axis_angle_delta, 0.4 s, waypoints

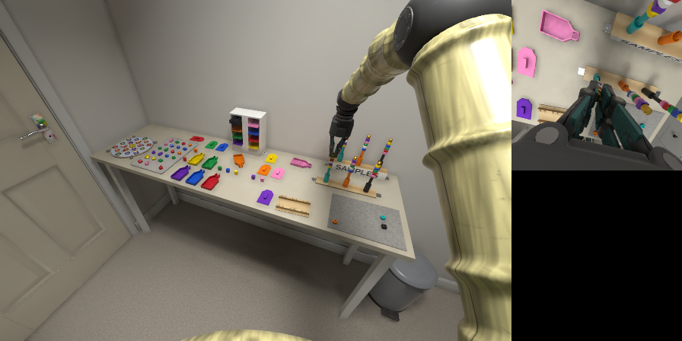R 916 -222 983, 1 0 -100, -24 -97 0, 8. Camera 134 12 1456, 78 11 -62, 14 -99 0

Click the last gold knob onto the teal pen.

position: 0.0 0.0 0.0; rotation: -0.15 0.99 0.00 0.5; gripper: 2.3
